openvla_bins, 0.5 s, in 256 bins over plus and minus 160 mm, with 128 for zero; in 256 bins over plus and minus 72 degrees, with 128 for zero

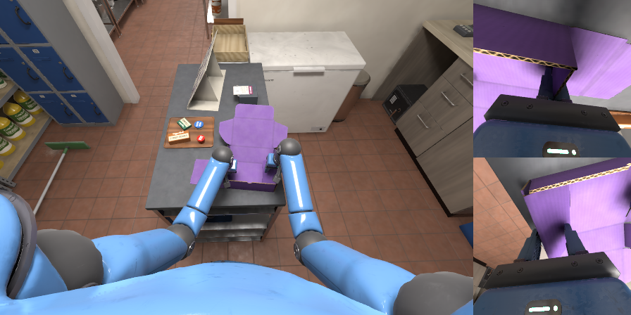R 162 56 891, -9 39 92, -99 -14 -4, 47. L -43 66 937, 4 32 95, -100 -7 6, 6. Base. Camera 837, 0 -55 -83

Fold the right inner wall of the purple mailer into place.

139 135 155 148 138 122 110 128 128 128 128 128 128 0 128 128 128
